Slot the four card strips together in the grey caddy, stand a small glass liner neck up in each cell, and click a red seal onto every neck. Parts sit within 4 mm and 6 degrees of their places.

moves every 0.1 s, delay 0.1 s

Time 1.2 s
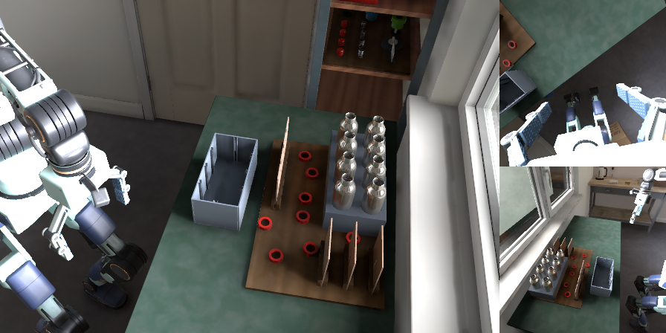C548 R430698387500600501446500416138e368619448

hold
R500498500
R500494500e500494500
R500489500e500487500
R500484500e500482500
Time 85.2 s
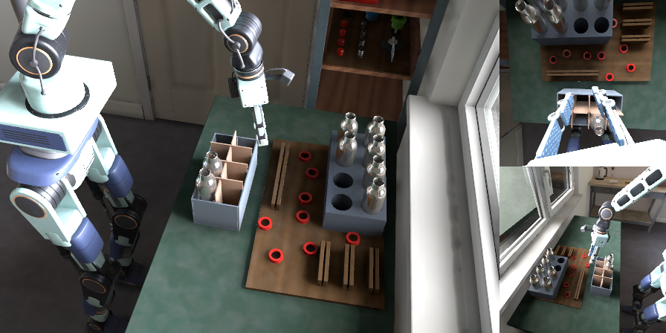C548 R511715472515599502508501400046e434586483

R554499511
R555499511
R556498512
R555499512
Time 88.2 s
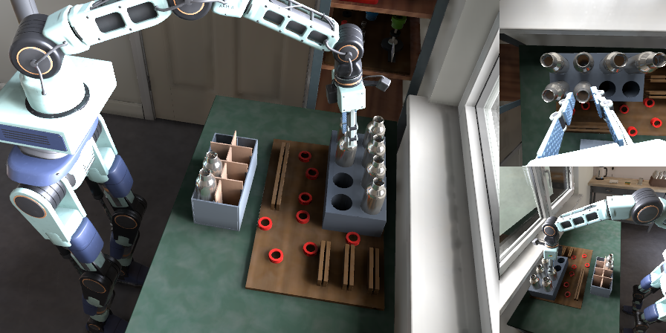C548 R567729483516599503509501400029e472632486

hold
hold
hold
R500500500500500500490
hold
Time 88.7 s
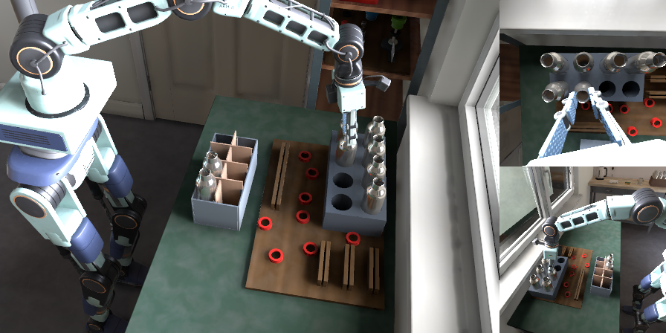C548 R567729483516599503509501400028e472632486

hold
hold
hold
R500491500
R500480500
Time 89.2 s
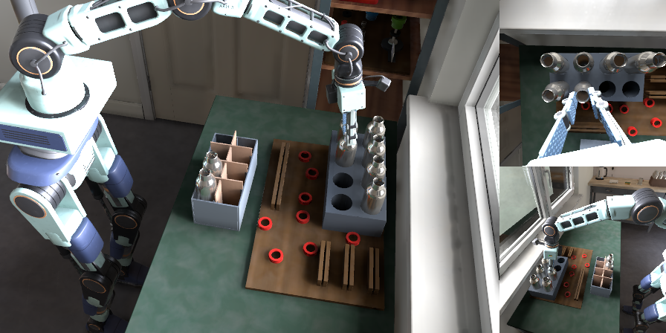C548 R567728483516599503509501400028e472631486

R500466500
R500456499
R498449499
R495448499e490480503
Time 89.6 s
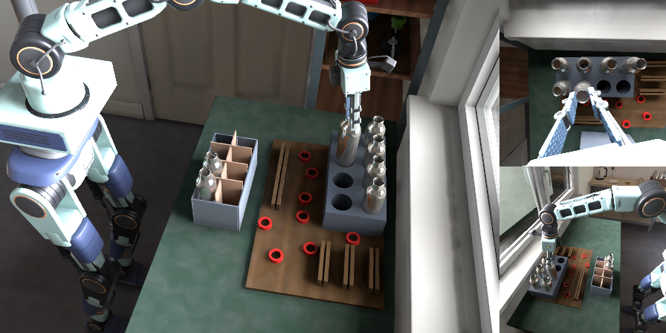C548 R567710483516599503509501400028e469624486

R483452499
R470457499501500500500
R458467496
R451478496502500500500
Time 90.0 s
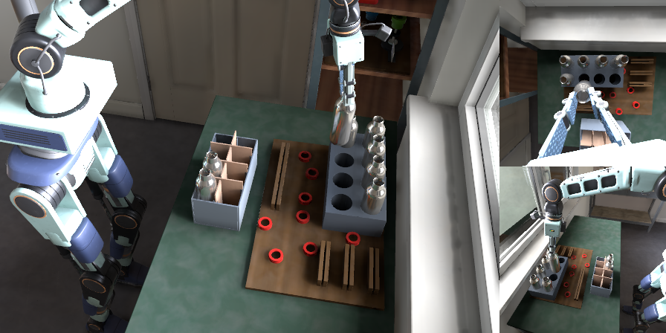C548 R557692482517598504509502400028e461611487

R448488496
R446493496502500501500
R445497496
R445500495502500501500
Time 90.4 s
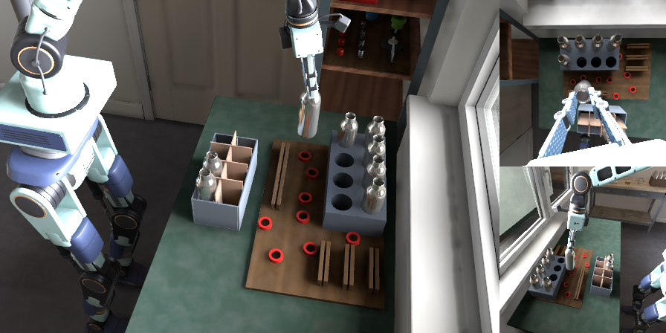C548 R534687480519598506509504401028e441591486

R445502495502500501500
R445503496
R445503496502500501500
R445503496
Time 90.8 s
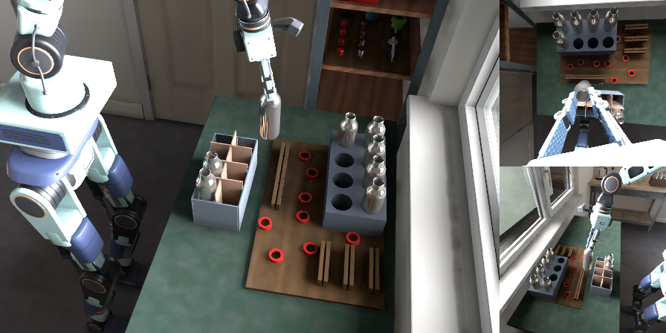C548 R510688479519598508509507401028e422580484

R446503495502500501500
R448505496502500501500
R456509497
R468512497501500502500
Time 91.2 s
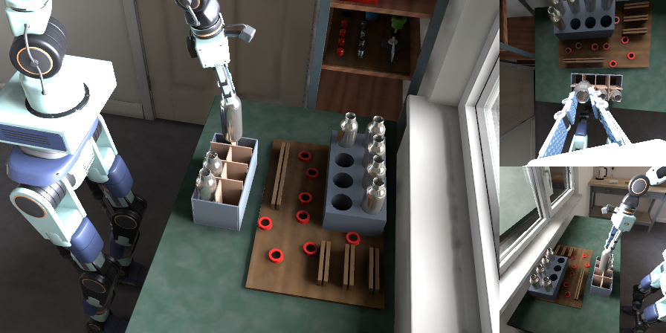C548 R487690477520597511509509401028e402574481

R481513498
R492511499
R497507500500500500500
R499504500
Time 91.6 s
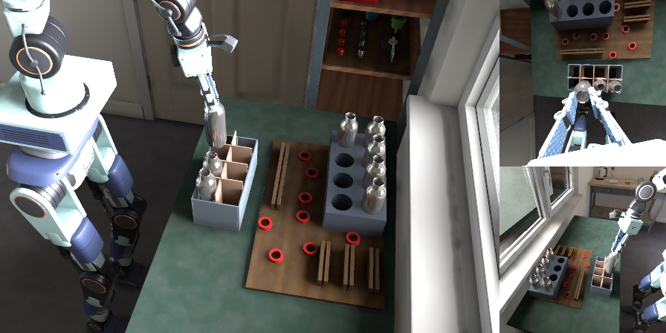C548 R479695476518598512509510401028e397573481

hold
hold
hold
R500505500
R500511500
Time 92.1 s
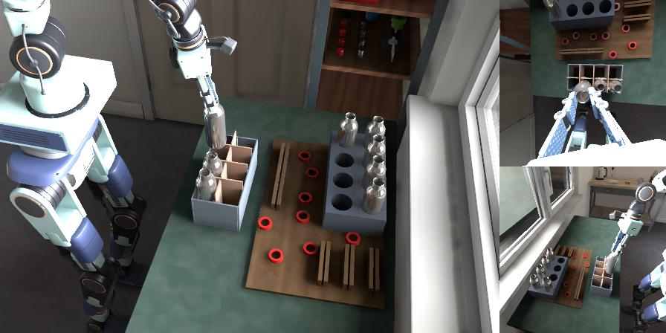C548 R479696476518598512509510401028e398573481

R500516500
R500517500
R500515500
R499511499
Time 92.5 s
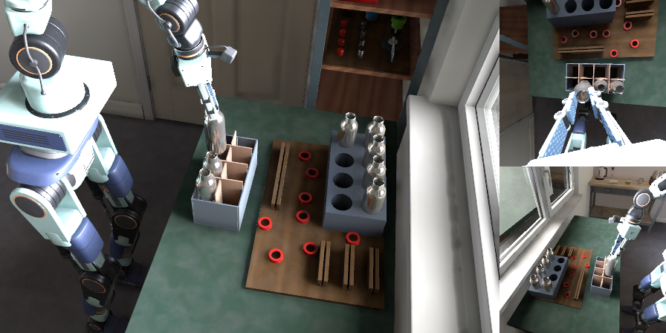C548 R479703476518598512509510401028e404574481

R499506497
R499503496
R500504498499500500500
R502507502498500500500
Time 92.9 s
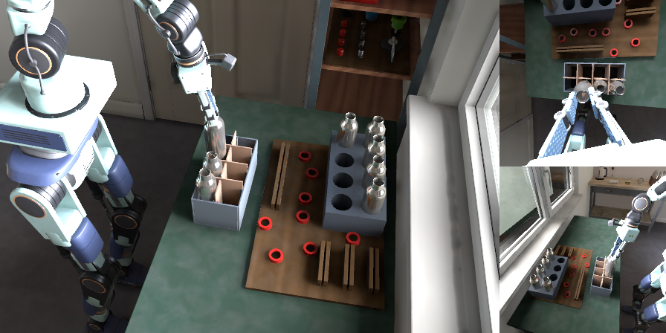C548 R479706475519598512509510401028e406575481

R504510505496500501500
R505512507495500501500
R504513507496500500500
R501515506496500500500
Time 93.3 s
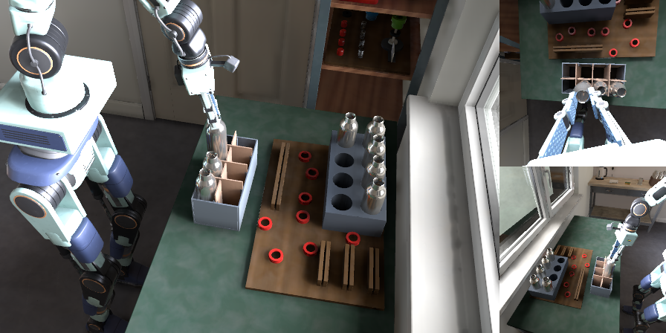C548 R480710477517598507509505401028e410575482

R499520504497500501500
R499525503498500501500
R499528502
R499526501
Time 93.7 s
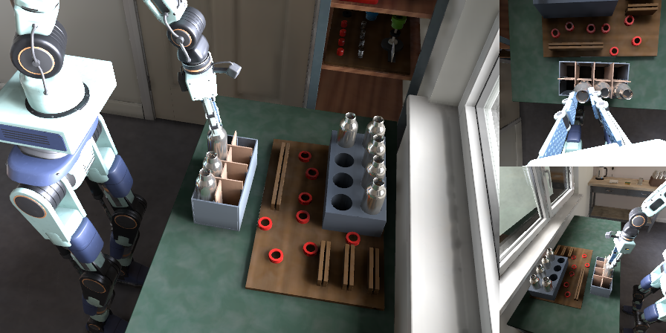C548 R480720479516599502509501400028e420579485

R499521500
R500515500
R500509500
R500505500
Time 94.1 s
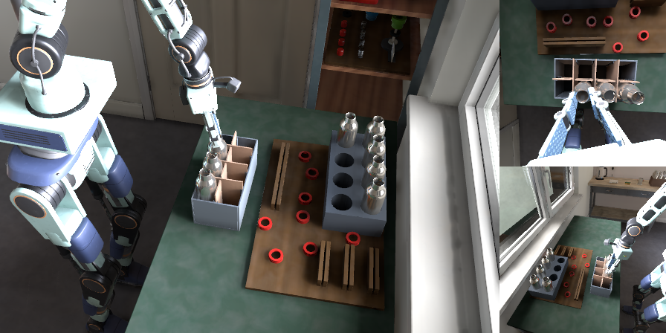C548 R480729479517599502509501400028e427582483

R500502500
R500501500
hold
hold
R500500500
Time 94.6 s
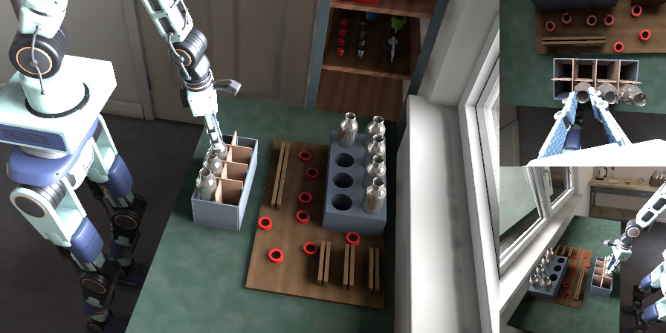C548 R480729479517599502509501400028e428582483

hold
hold
hold
R500500500500500500513
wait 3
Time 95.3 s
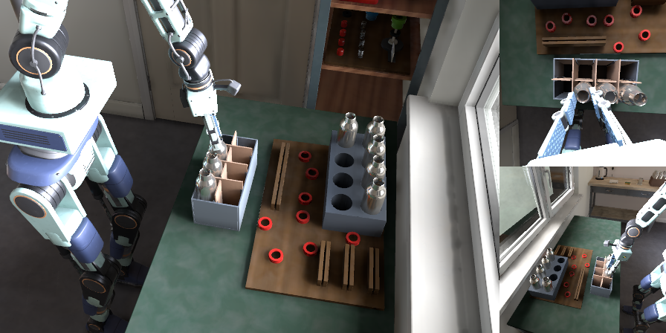C548 R480729479517599502509501400039e428582483

hold
hold
R501497500500500500504
R503488501
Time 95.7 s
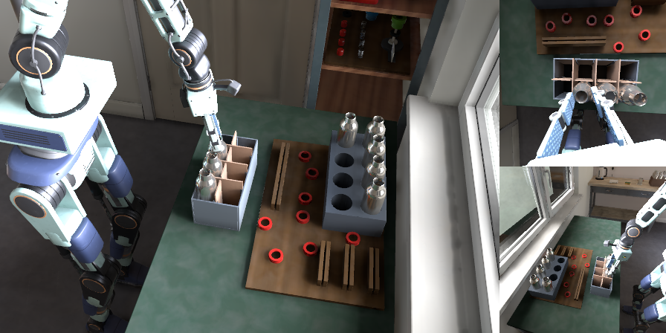C548 R480729479517599502509501400045e427582483

R510480503
R523475506
R535476509500500499500
R545482511
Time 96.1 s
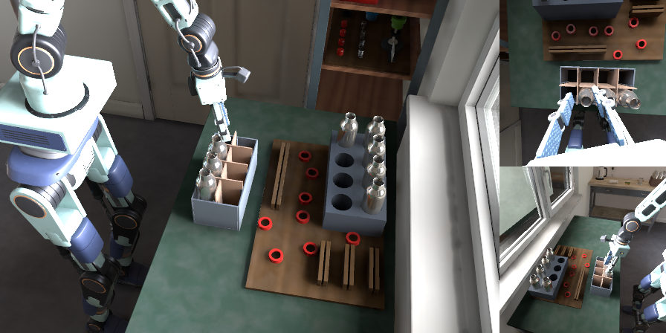C548 R490719482517598502509501400045e424580486

R552487512500500498500
R554493513
R554496514500500498500
R554498514
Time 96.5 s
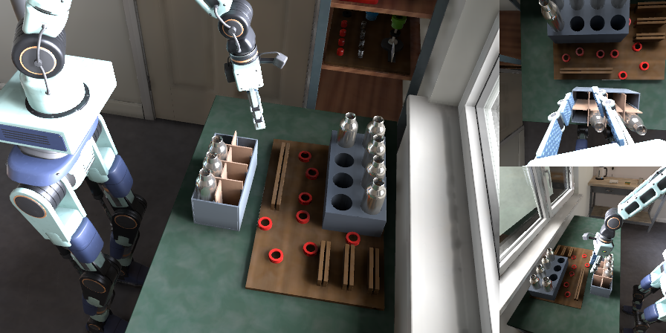C548 R510715486519598502509501400045e432585489

R553499513500500498500
R554499513501500497500
R555498514501500497500
R554498513500500497500
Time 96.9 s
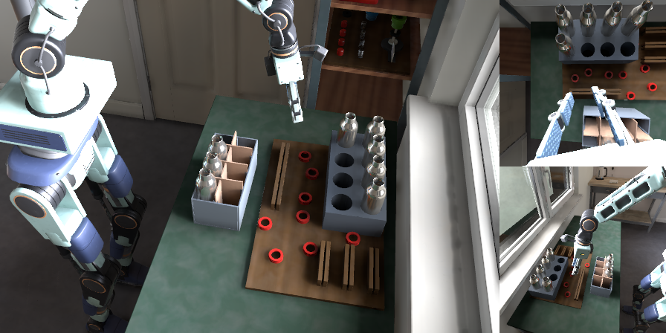C548 R537715493521598503509501400045e449598493

R555499514500500497500
R554500513
R550502512501500497500
R542507510
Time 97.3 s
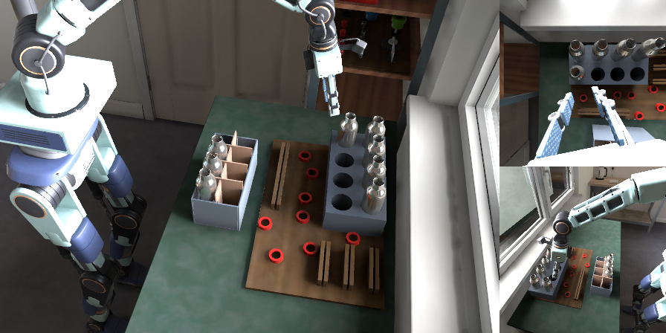C548 R558715498522597503509501400045e459610495

R531509507
R518510503500500498500
R508509501
R503506501
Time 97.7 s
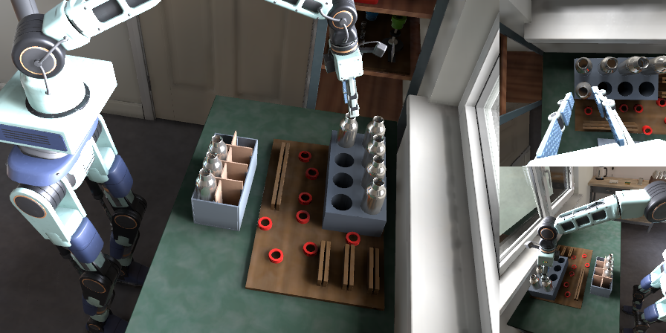C548 R569719501524597503508501400045e468625496

hold
R500502500
hold
hold
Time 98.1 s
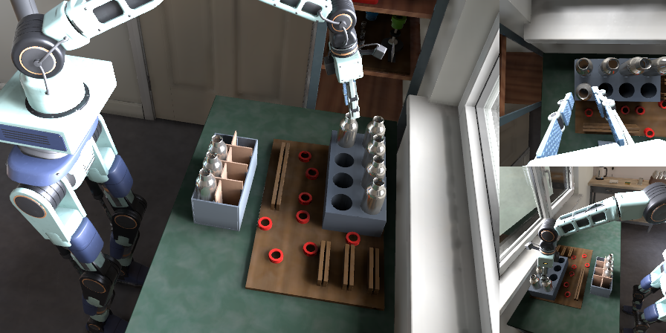C548 R569720501525597503508501400045e468626496

hold
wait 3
R500506500
R500512500
R500516500
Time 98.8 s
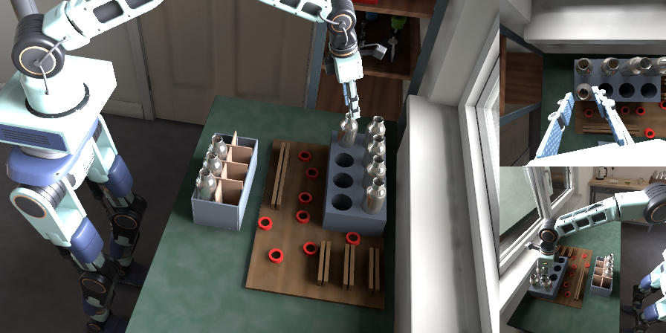C548 R569721501525597503508501400045e468626496

R500517500
R500513500
R500509500
hold
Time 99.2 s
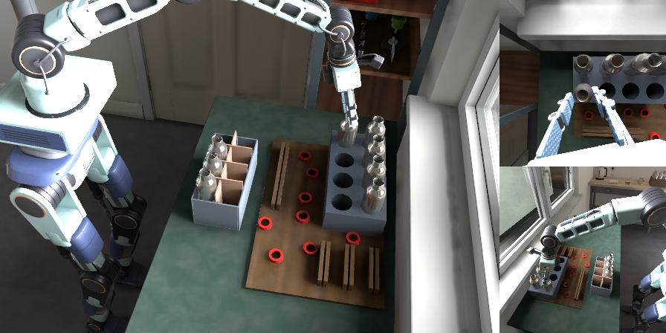C548 R569728501525597503508501400045e470629496

hold
R500499500500500500475
hold
hold
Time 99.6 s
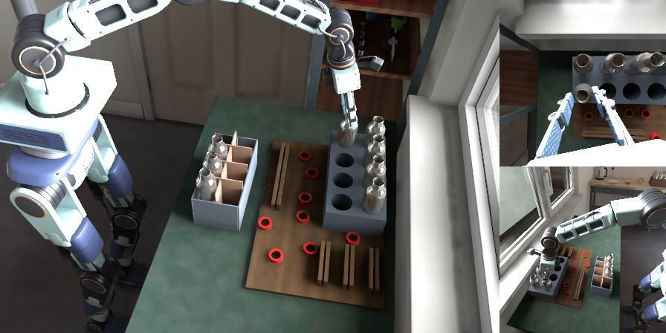C548 R569729501525597503508501400045e470629496

hold
hold
hold
hold
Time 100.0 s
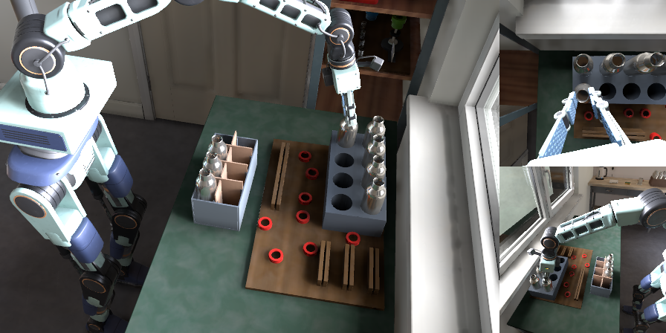C548 R569729501525597503508501400028e470629496

hold
R500491500
R500480500
R500467500e492486503
R499457500
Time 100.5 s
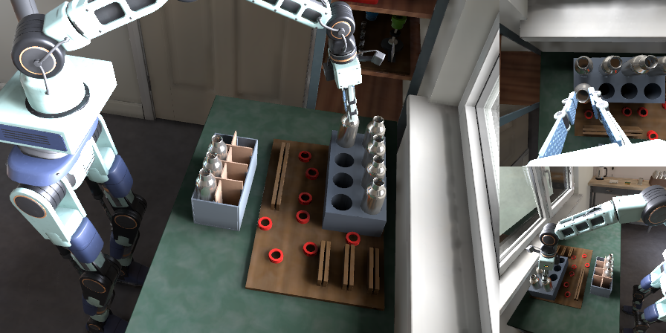C548 R569721500525597503508501400028e468626496

R498449501
R495447499
R484452498
R471458497
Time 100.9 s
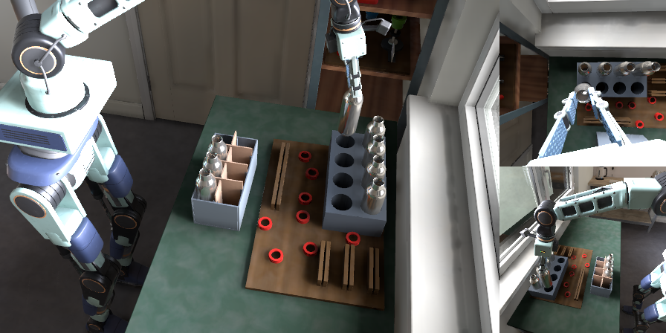C548 R568701501525597503509501400028e465619496

R459467497
R451477497
R447487496
R446492496
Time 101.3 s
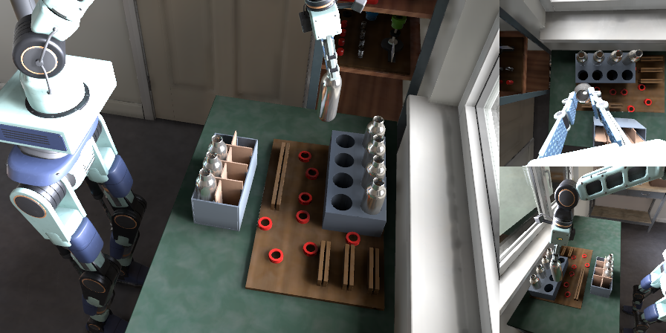C548 R549688499526597503509501400028e449598496

R445496496
R445500496
R446502495
R446503495
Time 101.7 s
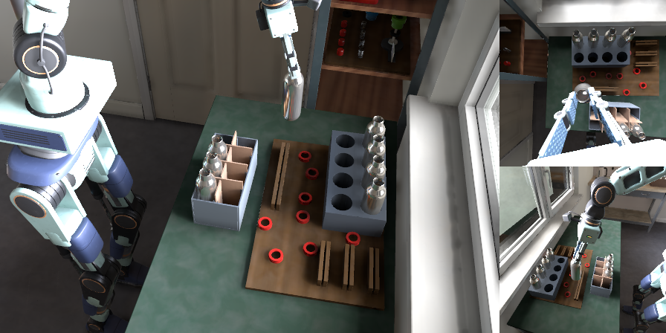C548 R522687497526597503509501400028e425581492

R445503496
R445503496
R447503496
R449505496
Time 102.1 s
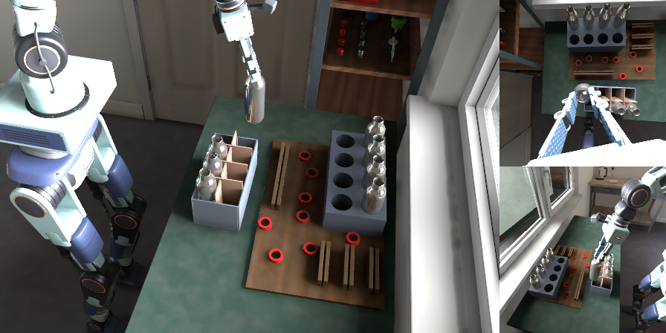C548 R498688496526597503509500400028e405575487

R457509497
R469512498
R482512499
R492510499
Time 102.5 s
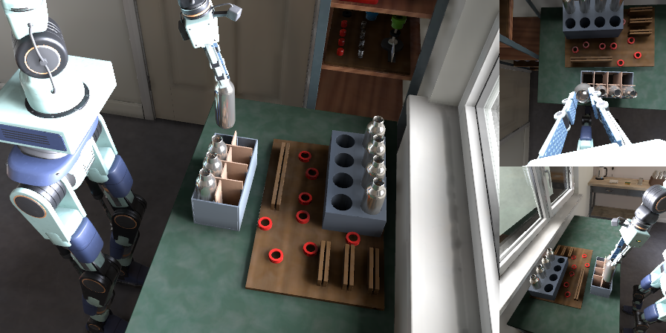C548 R484693495525597503509500400028e396573483

R497507499
R500504500
R500502500
hold
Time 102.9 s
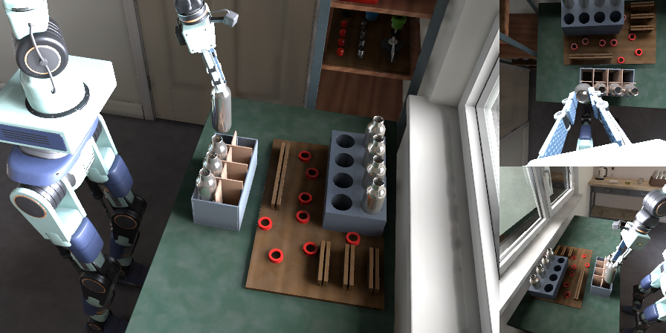C548 R482695494525597502509500400028e396573483

hold
hold
R500505500
R500511499
R500515499
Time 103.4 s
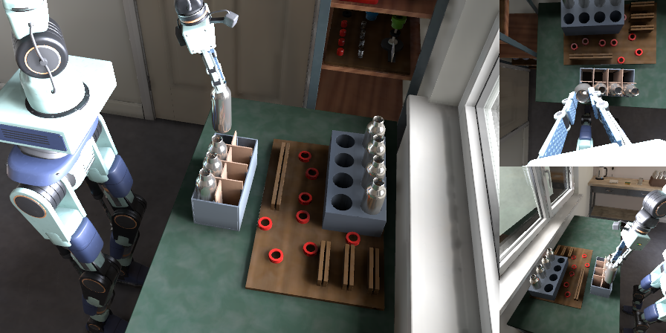C548 R482697494525597502509500400028e398573484

R500517500
R500518500
R500517500
R501516498
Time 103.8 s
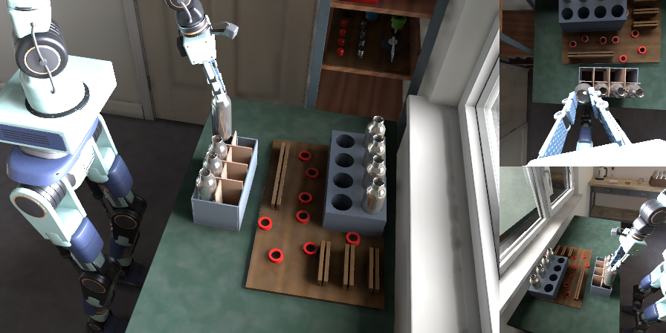C548 R482704494525597502509500400028e404574486

R503517495
R502516496
R500516499
R499520502
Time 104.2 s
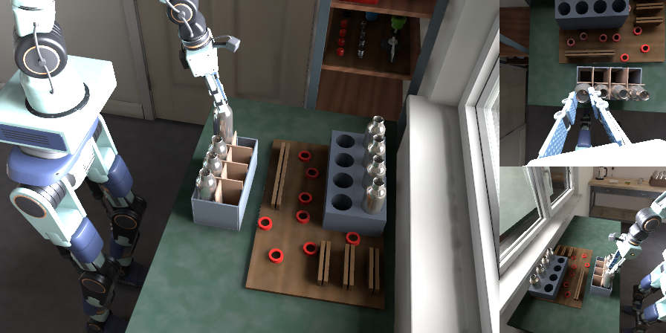C548 R483711493524597503509501400028e409576488

R499526502
R499527501
R499526500
R499521500
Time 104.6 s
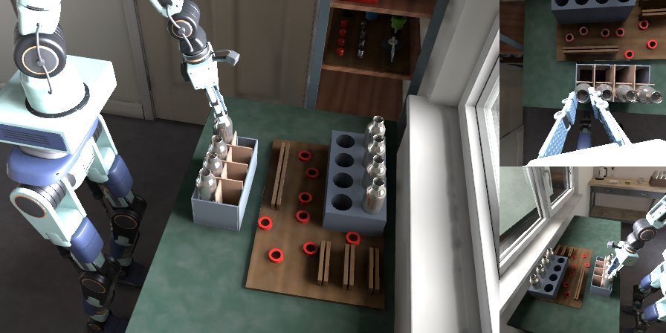C548 R483722493525597502509500400028e419579490

R500515500
R500509500
R500505501
R500503500
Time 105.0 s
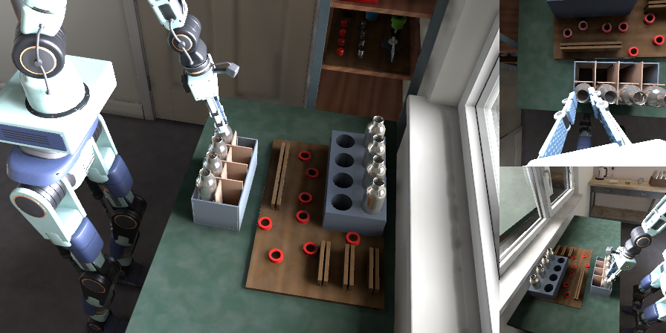C548 R483729493525597503509500400028e426582489

hold
hold
R500500500
hold
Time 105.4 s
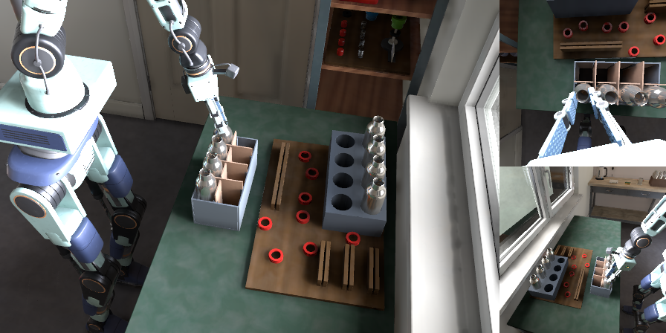C548 R483729493525597503509501400028e427582489

hold
hold
R500500500500500500513
hold
hold
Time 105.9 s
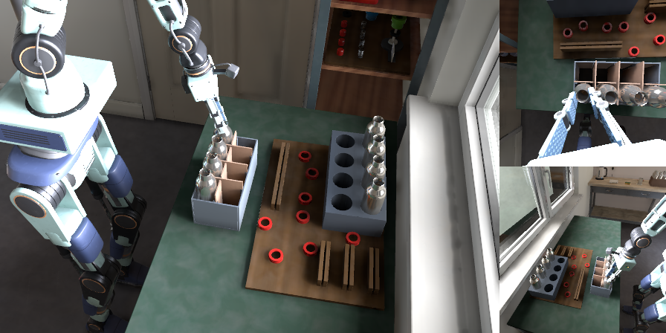C548 R483729493525597503509501400028e427582489

hold
hold
hold
R500497500500500500504
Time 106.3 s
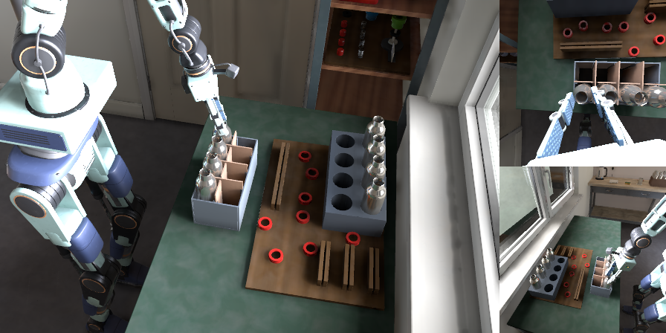C548 R483729493525597503509501400041e427582489

R501488500
R504478498
R512469493500501499500
R522467488500502499500
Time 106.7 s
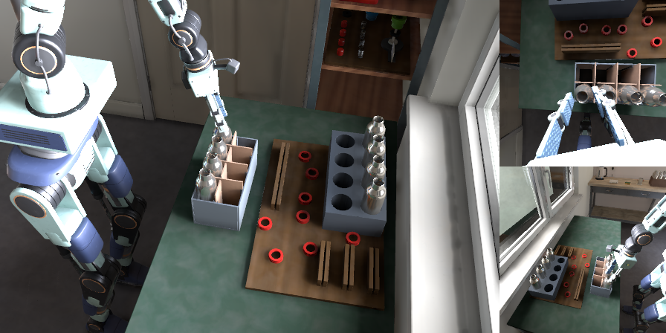C548 R483724493525597503509501400045e422580489

R533471482500503499500
R542478478500503498500
R546486476500503497500
R547492475500504497500
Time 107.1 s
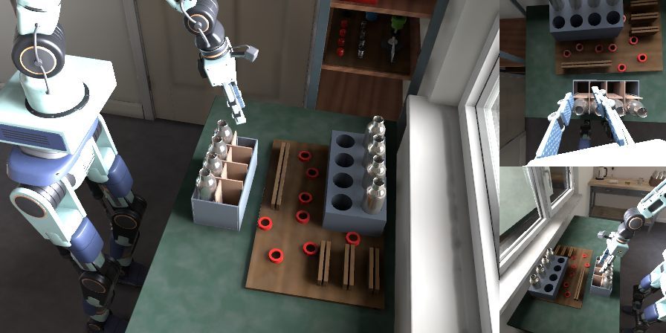C548 R497711486527596502505501400045e419579487

R548496475500504497500
R548498475499504497500
R548500475499504497500
R548502475500504496500
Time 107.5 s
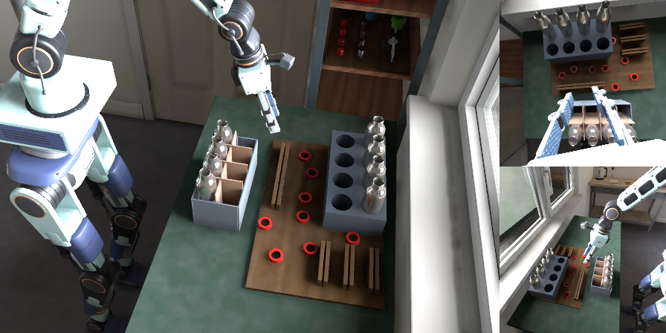C548 R518709475530595500499501400045e431584484

R548504475500504496500
R548504475500504496500
R548504475500504497500
R548504475499504497500
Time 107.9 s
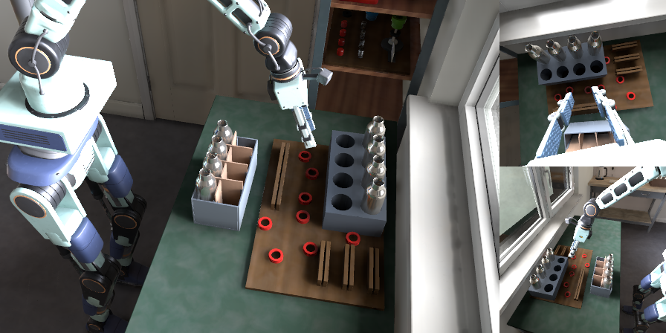C548 R542711462535594498492501400045e449597479

R548504475499504496500
R547504476500504496500
R547505475500504496500
R543508478499503496500
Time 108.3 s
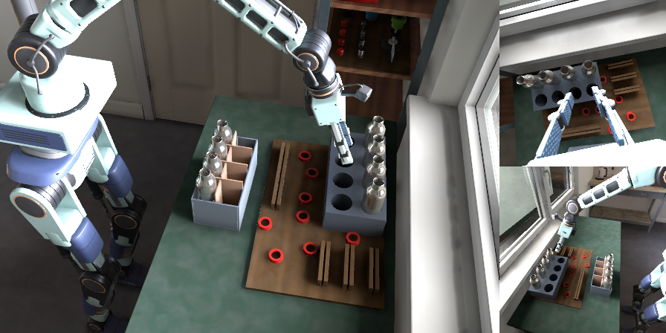C548 R563713451538593496486501401045e462612474

R534512482499502497500
R524513488499502498500
R514512493
R506509497500501498500
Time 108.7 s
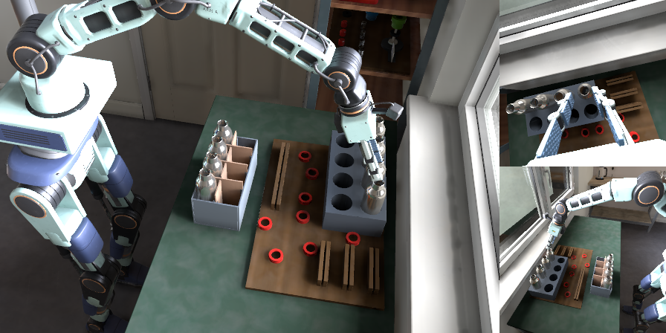C548 R576717444540592494483501401045e468624471

R502506499
hold
hold
R500500500
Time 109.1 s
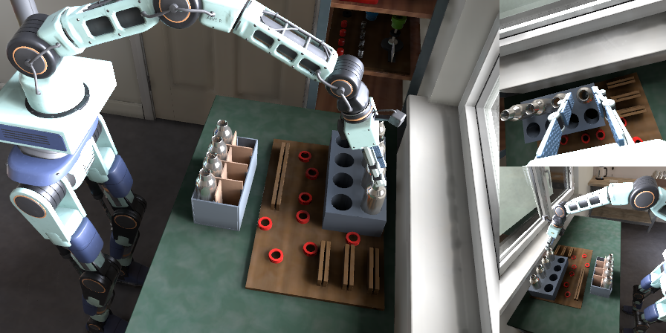C548 R578720443541591494482501402045e469627470

hold
hold
hold
hold
R500506501
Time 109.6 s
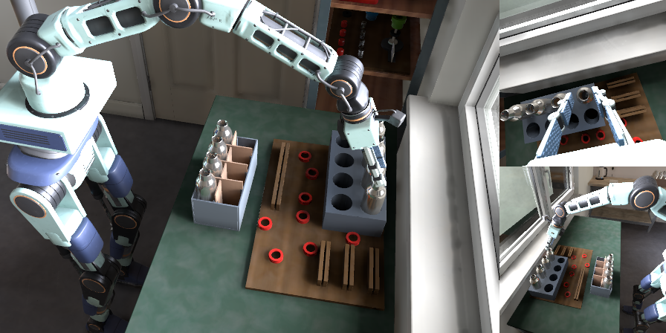C548 R577720443541591494482501402045e469626470

R500513501
R500518500
R500518500
R500514500
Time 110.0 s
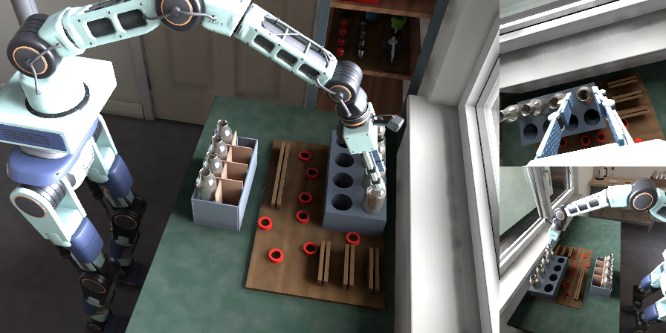C548 R577726444541591494482501402045e470630470

R500508500e502504503
R500503500
hold
hold
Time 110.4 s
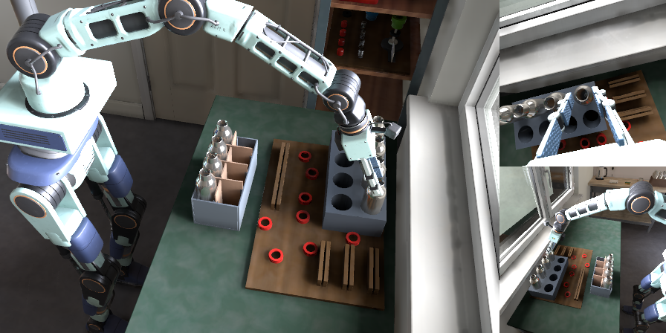C548 R577729444541591494482501402045e471631471

R500500500500500500475
hold
hold
hold
